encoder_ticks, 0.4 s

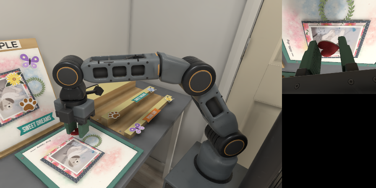R joints -51 31 64 0 85 -64, 394 413 78, 0 0 -100, -91 -42 0, 33. Torso joints 192. Base. Camera 6 596 416, 57 -69 -45, -74 -66 8
1467,2403,2778,2047,3011,1324,33,192,0,0,2048

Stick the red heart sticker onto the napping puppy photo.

1427,2572,2567,2049,3050,1364,29,192,0,0,2048
